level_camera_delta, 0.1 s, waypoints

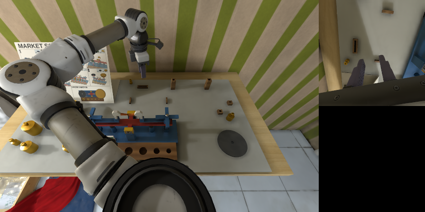R -81 412 523, 0 100 -1, 34 -1 -94, 33. Base. Head 0 52. Camera 586, 0 79 61, 100 0 0

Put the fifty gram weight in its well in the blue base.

R485512569501457500500 B500500500 E500500
